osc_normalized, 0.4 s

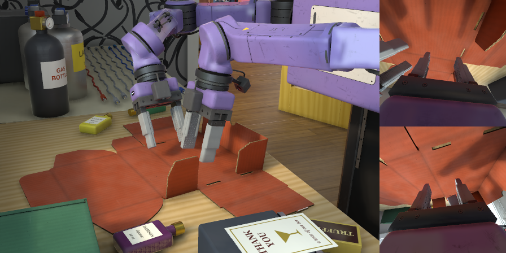R 524 -89 772, 0 49 -87, -100 6 3, 60. L 508 7 782, 22 -2 -98, 0 100 -2, 60. Base. Camera 910 650 1119, -48 -80 -36, -86 51 0

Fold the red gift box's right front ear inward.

[-0.059, -0.162, 0.064, -0.020, 0.058, -0.107, 0.44, -0.003, -0.003, -0.207, 0.005, -0.007, 0.002, -0.28, 0.000, 0.000, 0.000]
